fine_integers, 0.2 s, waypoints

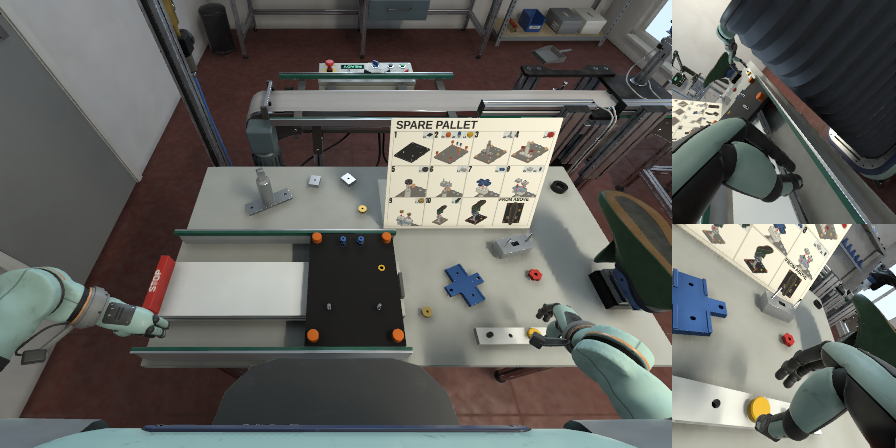R 250 -440 67, 0 1 -100, 88 -48 0, 41, tips 12 13 104, 20 67 106, 5 67 105. L 222 347 125, 0 0 -100, -1 100 0, 0, tips 12 -31 104, 13 -48 106, 6 -36 62. Base. Head 0 54. Camera 71 0 718, 57 0 -82, 0 -100 0
25044,-43974,6748,-27011,-15953,-90,4105,1246,1292,10448,1980,6657,10561,527,6657,10532,22228,34674,12511,177,-31409,4,0,1218,-3075,10424,1328,-4817,10569,555,-3647,6206,0,0,0,11,9481

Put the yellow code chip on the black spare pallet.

24710,-44656,6174,-27189,-15793,-52,4089,1248,1356,10446,1982,6639,10560,532,6658,10527,22267,34697,12488,176,-31396,25,0,1233,-3021,10511,1304,-4790,10559,555,-3643,6211,-2,-7,0,14,9480
